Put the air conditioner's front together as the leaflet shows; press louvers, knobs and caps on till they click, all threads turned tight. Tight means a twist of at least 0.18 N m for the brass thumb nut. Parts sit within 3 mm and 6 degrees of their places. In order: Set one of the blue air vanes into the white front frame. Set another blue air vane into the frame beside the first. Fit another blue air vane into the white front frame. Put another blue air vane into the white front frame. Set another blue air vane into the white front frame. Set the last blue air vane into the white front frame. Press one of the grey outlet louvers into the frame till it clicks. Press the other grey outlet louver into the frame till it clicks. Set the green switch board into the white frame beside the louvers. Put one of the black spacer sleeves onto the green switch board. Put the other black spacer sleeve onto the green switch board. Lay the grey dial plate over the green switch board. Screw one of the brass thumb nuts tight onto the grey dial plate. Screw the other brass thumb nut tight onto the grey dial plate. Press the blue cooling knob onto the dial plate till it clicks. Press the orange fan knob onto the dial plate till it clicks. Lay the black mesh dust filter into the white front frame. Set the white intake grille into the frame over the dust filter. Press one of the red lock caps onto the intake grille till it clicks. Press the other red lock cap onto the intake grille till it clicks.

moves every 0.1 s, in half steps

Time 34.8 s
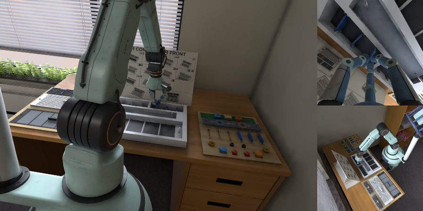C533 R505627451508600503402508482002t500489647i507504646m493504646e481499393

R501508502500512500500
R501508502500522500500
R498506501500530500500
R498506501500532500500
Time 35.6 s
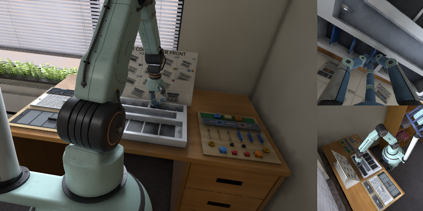C533 R505630451509600500401509513002t500489647i507504646m493504646e481502396

R500510500500500500500
R500510500
R500510500t501511494
R500508500
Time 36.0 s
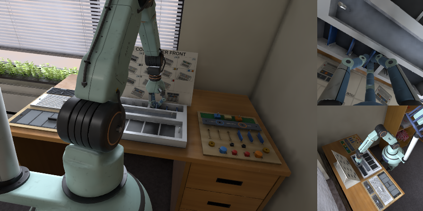C533 R505632451509600500401509514002t500489647i507504646m493504646e482503397

R500504500
hold
hold
Rt501506497i497496498m502496498
R500498500t500501500i499500500m501500500
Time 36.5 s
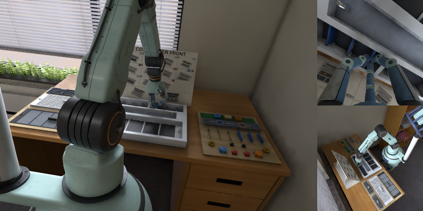C533 R505633451509600500401509513002t500489647i507505646m493505646e482503398

Rt500498500i502501500m498501500
Rt500496500i504502500m496502500
hold
hold
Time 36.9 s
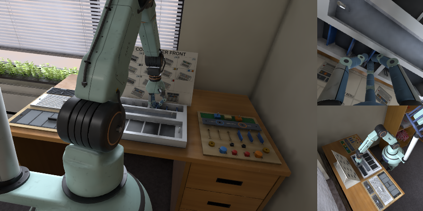C533 R505633451509600500401509513009t500485648i510506646m490506646e482503398

Ri502501500
Rt500500499
R500496500i502500500
R500484500
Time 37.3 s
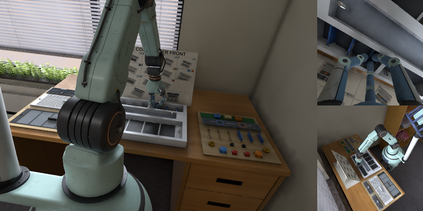C533 R505632451509600500401509513011t500485647i511507646m489507646e482503397

R505468497t500496500i505502500m495502500
R518446491m495502501
R541440479m495502501
R577458464499500503500
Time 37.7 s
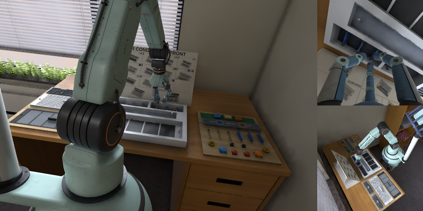C533 R511621448508600501401508513020t500481647i516509646m485509647e482498391

R604478451
R617492446498498504500
R617498446
R619500445499500503500
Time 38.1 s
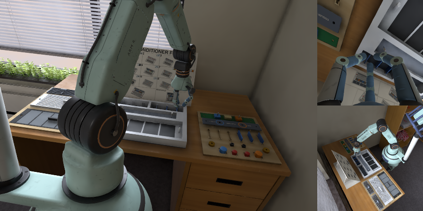C533 R536620436505600500401505512021t500481647i516509646m484509647e491497387

R617500446
R615500447498498501500
R615500447498498501500
R619502445
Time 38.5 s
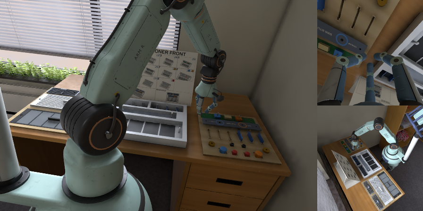C533 R562619425503600500401503512021t500481647i516509646m484509647e504501384

R619500445501498502500
R615500447499498503500
R614502448
R607506449498500501500
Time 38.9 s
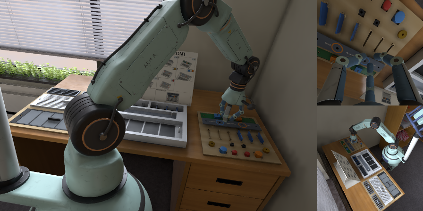C533 R587620413500600500401500511021t500481647i516509646m484509647e519509381

R593514456
R568528469500500500500
R542536481
R521532492
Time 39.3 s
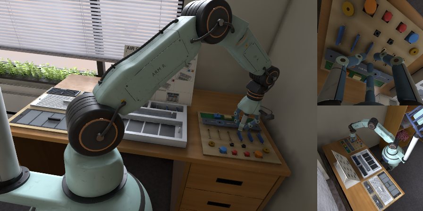C533 R600626407499600500401499511021t500481647i516509646m484509647e530518378

R506520499
R500508500
hold
R500502500
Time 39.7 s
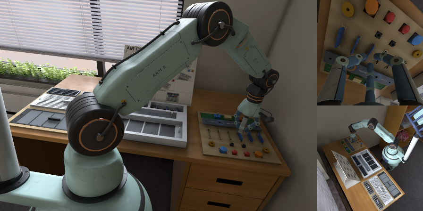C533 R600628406500600500401500511021t500481647i516509646m484509647e531520379

hold
hold
hold
R500508500
R500518500501498502500
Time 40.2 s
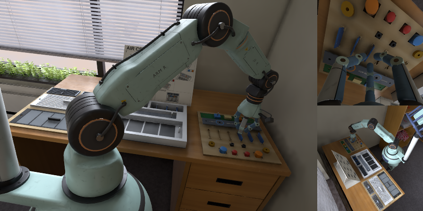C533 R600629407500600500401500511021t500481647i516509646m484509647e531520379

R501528502
R501534502
R501528502
R500520500499500503500
